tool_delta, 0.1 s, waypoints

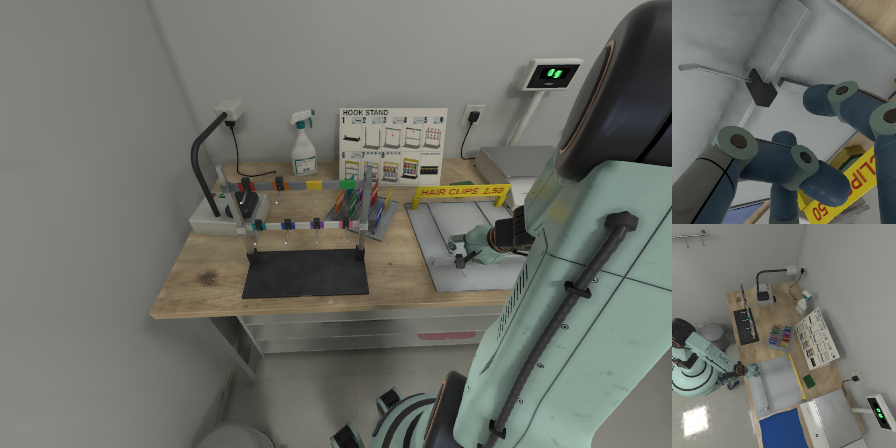R 349 537 431, -5 87 49, -5 -49 87, 33, tips 0 29 103, 19 11 146, -20 11 147. Base. Camera 626, 0 71 71, 100 0 0

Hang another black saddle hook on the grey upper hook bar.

R488490509497497501501t500500500i500500500m500500500 B500500500
